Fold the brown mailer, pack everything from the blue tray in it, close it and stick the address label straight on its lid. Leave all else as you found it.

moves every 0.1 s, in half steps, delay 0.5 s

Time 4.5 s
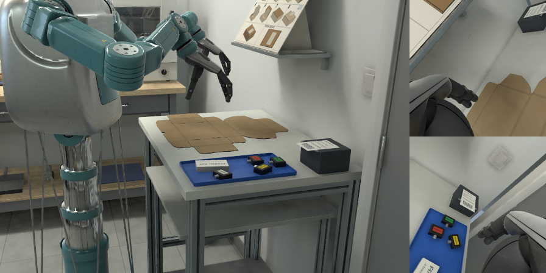C518 R503569571500600500600500493096t515488623i521606624m504606625e454538505 L508571691500600500400500507096t515512623i521394624m504394625e428556725

hold
B498503502
B491510509
B482519518
B474527526
B467534532
B461539537
B458543540
B457544542
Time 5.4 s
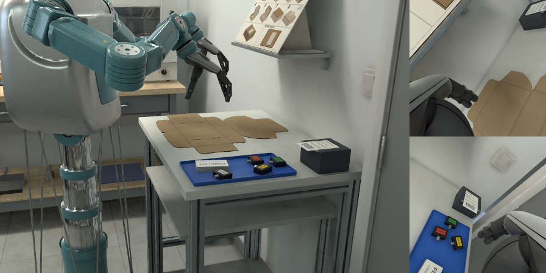C518 R502570575500600500600500495096t515488623i521606624m504606625e454538508 L505571696500600500400500505096t515512623i521394624m504394625e425556728

B458543541
B461540538
B466535534
B472529528
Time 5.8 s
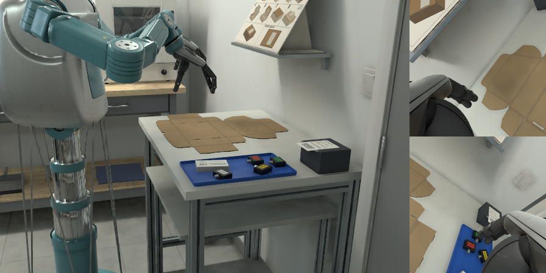C518 R490570604500600500600500505096t515488623i521606624m504606625e450538529 L480571724500600500400500495096t515512623i521394624m504394625e400556745

B479521521
B488512512
hold
hold
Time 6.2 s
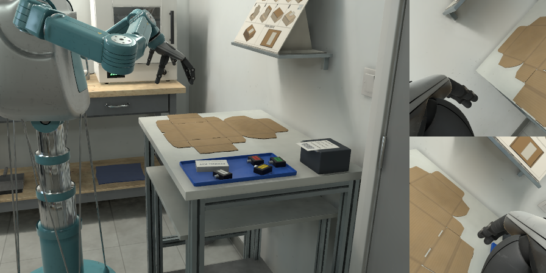C518 R471569637500600500598500517096t515488623i521606624m504606625e442538558 L447571754500600500402500483096t515512623i521394624m504394625e365556765

hold
hold
hold
hold
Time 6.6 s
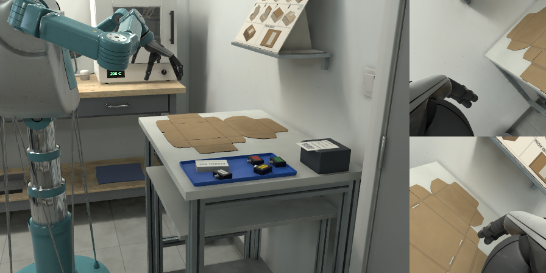C518 R462569650500600500597500523096t515488623i521606624m504606625e436538572 L431571766500600500403500477096t515512623i521394624m504394625e345556774

hold
hold
R502498502
R514496502500498500500
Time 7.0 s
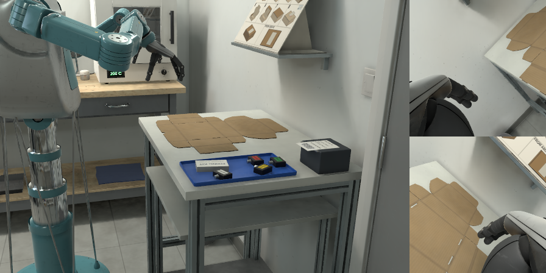C518 R463569649500600500597500523096t515488623i521606624m504606625e436538571 L432571765500600500403500477096t515512623i521394624m504394625e346556774

R535492501498494500500e499508504
R554488496498490500500e497514506
R572486492498486500500e495520509
R587486484498484500500e495518511
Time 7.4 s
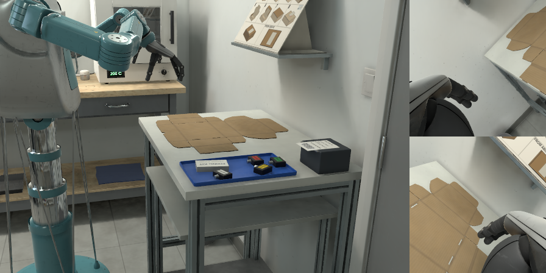C518 R463569649500600500597500523096t515488623i521606624m504606625e436538571 L432571765500600500403500477096t515512623i521394624m504394625e345556774

R597490472498484500500e495520511
R601498460498482500500e495522511
R600510448500482500500e493524511
R590522439500482500500e491524509
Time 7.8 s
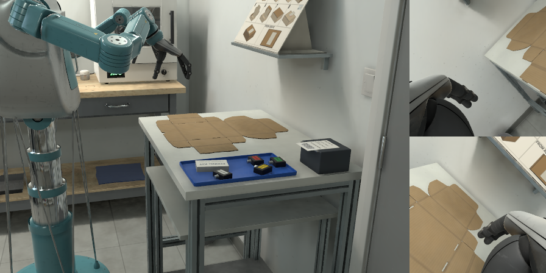C518 R474567648499600499596501529096t515488623i521606624m504606625e436540573 L432571765500600500403500477096t515512623i521394624m504394625e345556774

R577534433500484500500e489524508
R564542435500486500500e491524507
R548544441502488500500e491522505
R534538453502490500500e492516503
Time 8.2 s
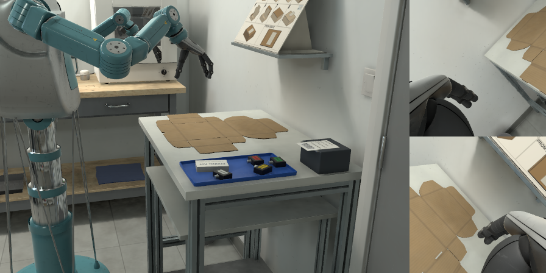C518 R492566641498600497592503540096t515488623i521606624m504606625e435543575 L432571765500600500403500477096t515512623i521394624m504394625e345556774

R520528469500494500500e494510503
R508514485
hold
hold
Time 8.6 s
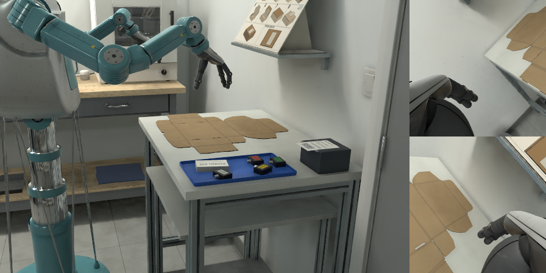C518 R508573628497600498586504550096t515488623i521606624m504606625e433548577 L432571765500600500403500477096t515512623i521394624m504394625e345556774

R500500500
hold
R500504500 L500504500
R500516500e500518502 L500514500e499508504
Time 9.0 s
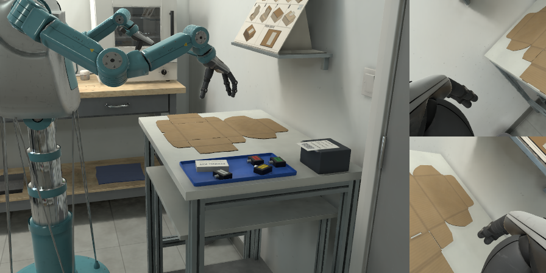C518 R511578622497600498584504554096t515488623i521606624m504606625e432550578 L432571765500600500403500477096t515512623i521394624m504394625e345556774

R500532500e501538504 L500530500e497520508
R500546500e501550504 L500546500e495532509
R502554500e501554504 L502556500e493536505
R500552500e500552502 L500552500e495536505
R500544502e502548500 L500542500e499534506
R500538500e504546499 L500538500e501534506
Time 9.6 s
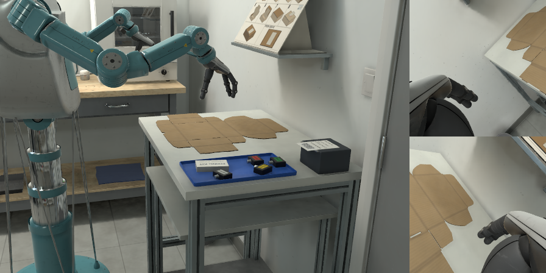C518 R511580622497600498584504553096t515488623i521606624m504606625e432552578 L432572765500600500403500477096t515512623i521394624m504394625e345557774

R500540500e504546499 L500540500e499534506
R500540500e504546499 L500540500e497532508
R500534500e506546499 L500534500e499528510
R500520500e506538499 L500522500e502520512
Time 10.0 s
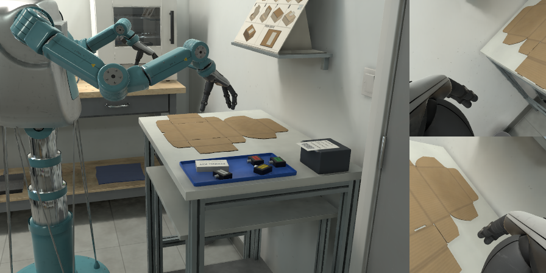C518 R511591622497600498584504554096t515488623i521606624m504606625e432563579 L432583765500600500403500477096t515512623i521394624m504394625e344564775

R500506500e504518501 L500506500e501506508
hold
L498500500
hold
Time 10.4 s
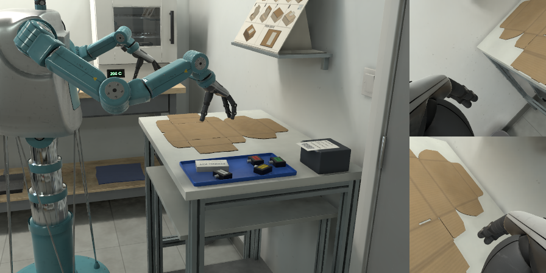C518 R511599622497600498584504554096t515488623i521606624m504606625e433573578 L432592765500600500403500477096t515512623i521394624m504394625e343571777

R500502500
R502502500t500504501i500496501m500496500 L506502497t500496501i500504501m500504500
R504506499t500510501i500490501m500490500 L521508491500502500500t500490501i500510501m500510500
R506510501t500511501i500488501m500488500 L540516482500504502500t500489501i500512501m500512500
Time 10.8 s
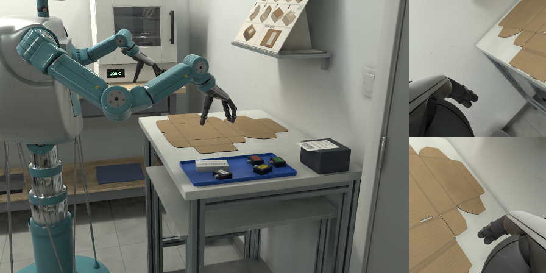C518 R511601622497600498584504553096t515488623i521606624m504606625e434578578 L432594765500600500403500477096t515512623i521394624m504394625e344574778

R510516503t500506500i500495500m500490500 L559522474500506502500t500487500i500512500m500512500
R514520502t500505500i500496500m500495500 L573526470500506502500t500488500i500511500m500512500
R514520502t500505501i500497500m500499500 L578528467498506502500t500488500i500511500m500512500
R514518502502500498500t500502500i500499500m500499500 L578528465498508502500t500494500i500510500m500511500
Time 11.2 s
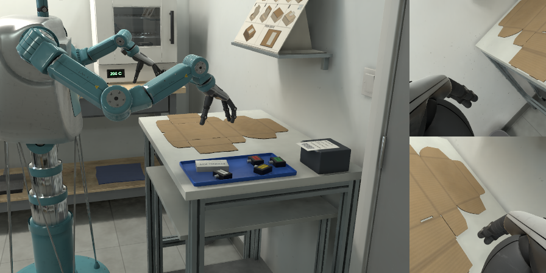C518 R511602622497600498584504553096t515489623i521605625m504606625e434578578 L432595765500600500403500477096t515511623i521395625m504394625e344574778

R515518504t500504500i500499500m500498500 L576528465500508502500t500495500i500504500m500505500
R515520504t500510500i500495501m500496500 L576528465500508502500t500496500i500503500m500504500
R515518504t500499500i500499500m500499500 L576528467500506500500t500496500
R514518502t500497500 L576528467500506500500t500496500i500504500
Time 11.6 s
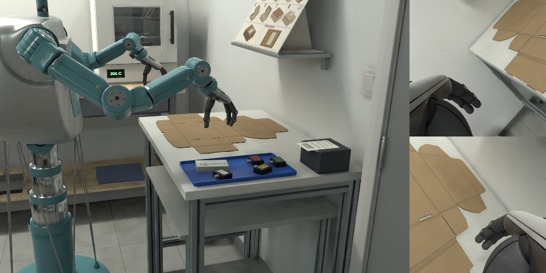C518 R514605622497600498584504554078t515500624i521593626m504593625e434577580 L446600759498600500402498481067t515494624i521413626m504411625e361580772

R514518502 L576528467500506500500t499500500i500501500
R514520502m500501500 L578528467500508500500t500499500
R514520502 L578528467500508502500
R512518502 L570526468500506502500
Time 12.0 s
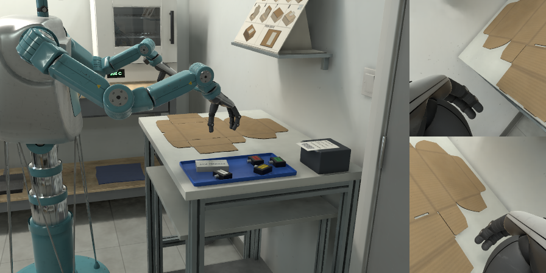C518 R517609623498600499584503554071t515505625i521591626m504591625e435577582 L460605752495600500401495487054t515488624i521419626m504419625e373582766

R510514501502500498500 L555522474500504500500
R506508501 L536514485
L517506494500502498500
R500500502
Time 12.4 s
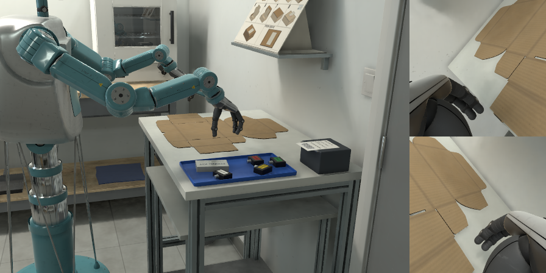C518 R520613623497600499584503554074t515502625i521591626m504591625e436576585 L477611745494600500401494492050t515486624i521421626m504421625e387581756

hold
hold
R504524501495500507500 L504526501499500508500
R505546503493500511500 L506548503498500514500
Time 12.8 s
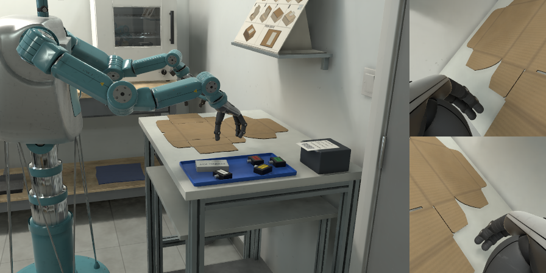C518 R522616623498600499584502554074t515502625i521591626m504592625e436575586 L489615739492600500400492495050t515485624i521421626m504421625e398578747

R505546503495500507500 L504548501499500510500
R500534500 L500534500
R498516498 L498518500
hold
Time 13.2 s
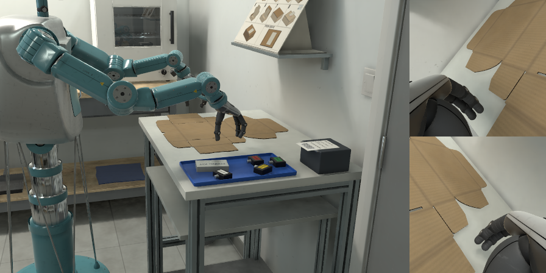C518 R522616624498600499584502554074t515502625i521591626m504592625e436575586 L489616739492600500400492496050t515485624i521421626m504421625e398577747

R500506500
hold
Ri500501500 L498506500i500499500
R496506499 L494506499
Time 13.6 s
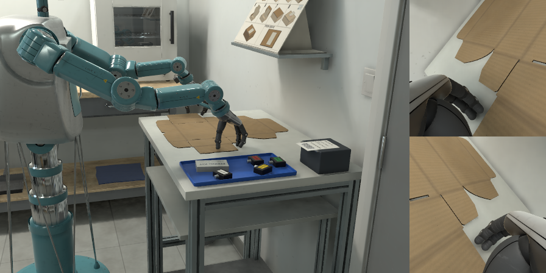C518 R523625624494600496584507553074t515502625i521591626m504592625e438573591 L490624739486599500401486496049t515485624i521421625m504421625e401577743

R489506495 L487506496
R470506490499500504500 L471506492499500504500i501499500
R453504482497500506500 L454506486
R443504480495500507500m500499501 L443506482501500506500i501501500
R440504478495500509500 L438506478i500502500
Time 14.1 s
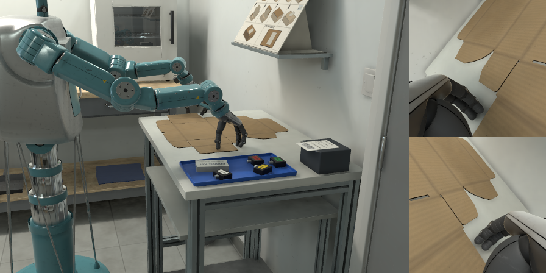C518 R523625624495600496584506553074t515502625i521591626m504592625e438574591 L490624739487599500401487496049t515485624i521421625m504421625e401577743

R438504478m500498501 L436506479499500506500i500503500
R438504478497498508500i500499500 L437506481499500506500
R438504478495498509500 L437506481499500508500i500503500
R438504478495500509500m500497500 L439506480
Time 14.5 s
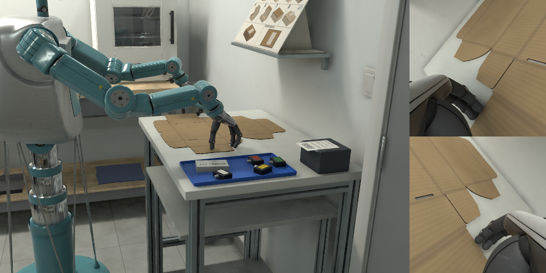C518 R516624622493600495584508553076t515502625i521593626m504593625e434579586 L483624737487599499401487496051t515485624i521418625m504421625e396581746

R438504478495500509500 L439506480i500503500
R438504478495500509500 L436506479499500506500
R438504478495500509500 L436506479499500508500
R441504480495500509500 L439504480501500508500
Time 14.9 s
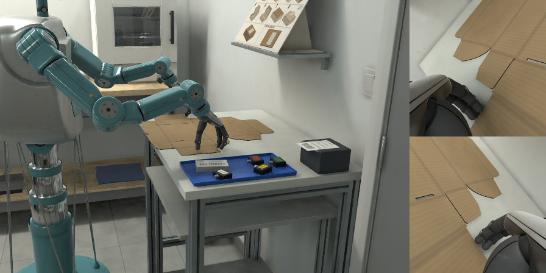C518 R504624618490599494584512554076t515502625i521592626m504593626e427586577 L471624733485599499401485496050t515485624i521419625m504421625e387587751

R451504483i500498500m501499500 L449504485i500502501
R464504487497500506500m501500500 L462506489499500506500e479500511
R479504491 L477506493
Ri500497500 Li499501500
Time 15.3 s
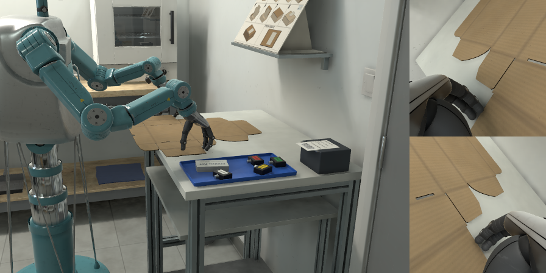C518 R491624614487599491583516553075t515502625i521593625m504591625e420590569 L458624729483599499402483496049t515485624i521421625m504421625e378591754

Rm500501500
hold
hold
R495476507498494502500m499501501 L513482506t500498500i500504500m500502500
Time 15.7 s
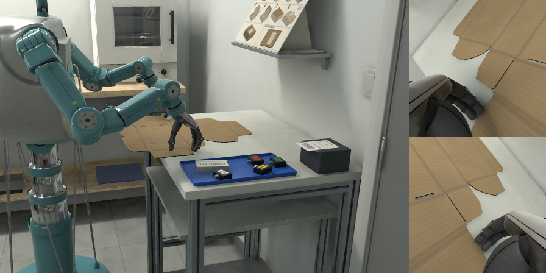C518 R482623611484598490583519553074t515502625i521593625m505590625e414592563 L449624726481598499402481496049t515485624i521422626m504421625e372592756

R486452514498484502500 L530458510500500502500t500495500i501506500m500505500
R461458524500468500500i500501500 L540454513492496497500i501506500m500505500
R433484529502454500500m500500499 L538472515483492492500t500496500i500506500m500505500
R418496534502446500500 L537486517474488487500t500496500i500506500m500505500
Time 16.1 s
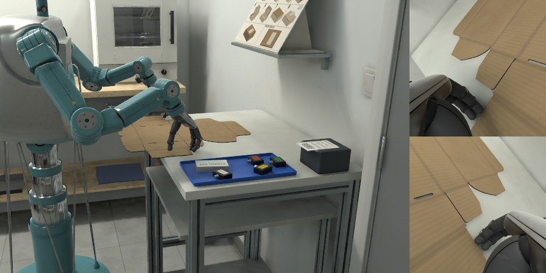C518 R482623611484598489583519553074t515502625i521591625m505591625e414592562 L449624726480598498402480496049t515485624i520421626m504421625e372592757

R416498536502446502500i500501500 L537494517470484484500t500496500i500507500m500505500
R416500536502446502500 L537500519470482484500t500496500i500507500m500505500
R416500536502444500500 L537500517469484482500t500496500i500507500m500505500
R416500534502446500500 L537500517469484482500t500495500i500507500m500505500
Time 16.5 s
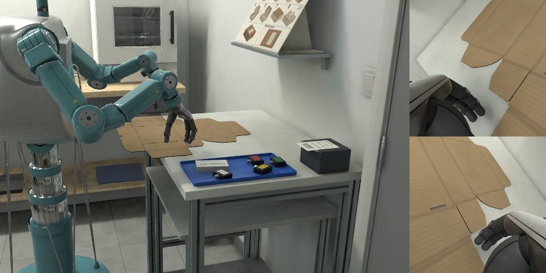C518 R476616614486598486572520566074t515502625i521590625m504592626e416590562 L455617727481598494402481495040t515481624i521428626m504425625e377589756

R416500534502446502500 L537502517468484484500t500495500i500507500m500505500
R416502534500448502500 L537502517468484484500t500495500m500505500
R416508536500452500500 L536502515469484482500t500495500m500505500
R418526536502462500500 L538504513469484482500t500495500m500505500
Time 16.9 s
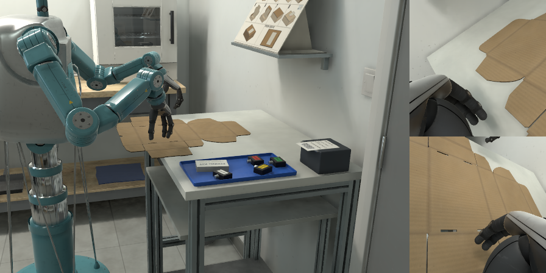C518 R458616622492598483541518589075t515502625i521591625m504592625e412591558 L463615730493596471401489487029t515477624i521436626m504431625e376590756

R426542535502474502500 L540508513468484484500t500495500m500505500
R455546522500486502500 L547518508466488487500t499495500
R487542508 L555526504466490487500m500501500
R502540502 L559528502466490487500t500495498i500503498m500502499
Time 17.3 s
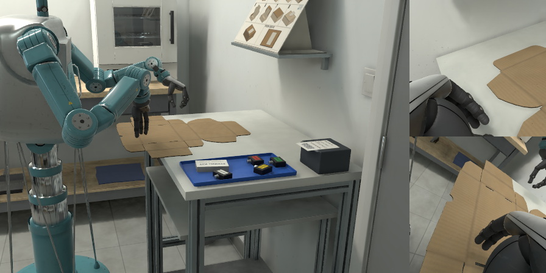C518 R438617631501598482499518598075t515502625i521591625m504592625e410593559 L473615733511584447403497476015t516471625i521443626m504438625e374594753

R504536499m500500501 L558528496466490487500t500497500i500500499m500501500
R502522500 L544522472461492483500
R500508500m500500501 L529516446461494483500t500500501i500498501
L521510432472496488500
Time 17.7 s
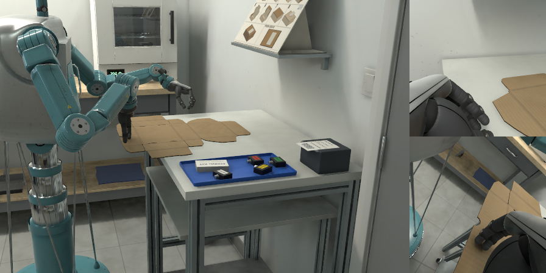C518 R428624636503598483487518598074t515502625i521591625m504592625e406596560 L482617734523569431405500468008t515466625i521444626m504443625e377595749

R500498500 L522504428485498494500
R506478497502498502500 L524502428
R514458496506496499500 L523502432
R529452492507492495500m500501500e518488498 L514500458
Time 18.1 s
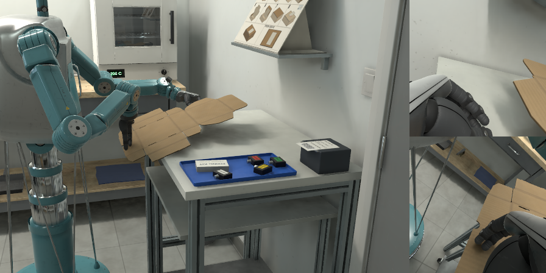C518 R429630636502598483487517598074t515502625i521591625m504592625e403597560 L493621730533544417407500463004t515462624i521444625m504444625e386594740

R543458492511490488500
R567466489515486476500
R587474486519484465500
R597486486523484460500
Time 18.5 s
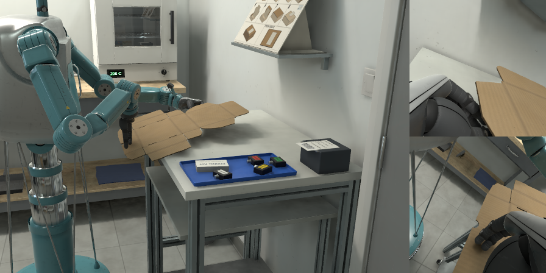C518 R430627635502599484486516598074t515502625i521591625m504592626e404597560 L498622714536534413408500462004t515463625i521444625m504444625e389595731

R595502489525484460500
R574528494520488467500 L500500500
R548548497513494478500
R522552501509498489500 Lt500500499
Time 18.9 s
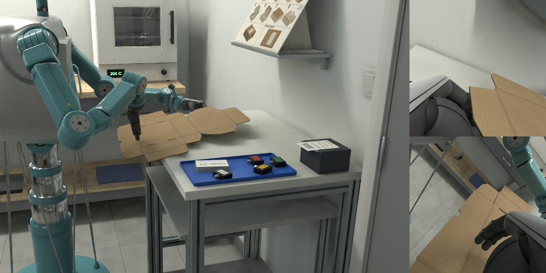C518 R442619634516598494479509597075t515502625i521592625m504592626e407593557 L499622711536534413408500462004t515463625i521444625m504444625e390596728

R506544501 L501498496
R502536500 L509494481
L521488463502502500500t501501500
Ri502502501 L532462455506512499500
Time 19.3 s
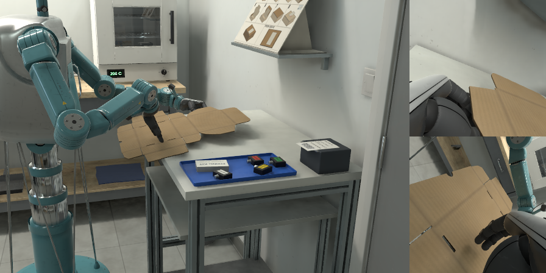C518 R460621632540591511470501596075t515502625i521592625m504592626e406591553 L499622711536534413408500462004t515463625i521444625m504444625e390596728

Rt502501500 L535434459510522499500t501502501
Ri503503501 L507412467514530496500
Rt503502500 L472406476517534494500t503502501
Rt503503500i505504500 L448416477521538491500t504502501e486496546
